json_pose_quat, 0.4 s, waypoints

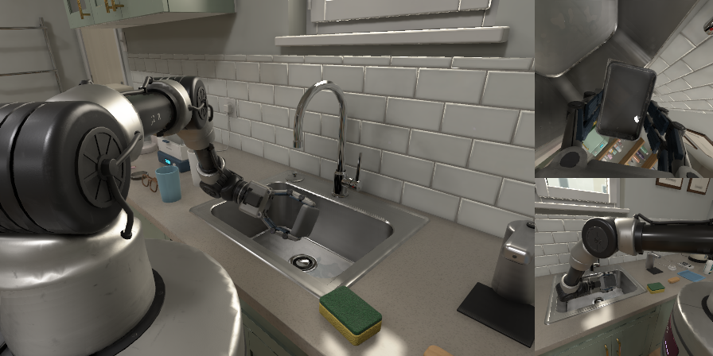R 497 -247 903, -39 -89 -26, 38 -41 83, 79. Camera -234 -220 1330, 92 7 -39, 5 -100 -4
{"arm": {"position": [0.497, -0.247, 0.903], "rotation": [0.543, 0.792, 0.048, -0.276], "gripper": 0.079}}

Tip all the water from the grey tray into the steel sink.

{"arm": {"position": [0.496, -0.250, 0.908], "rotation": [0.375, 0.909, 0.040, -0.179], "gripper": 0.070}}
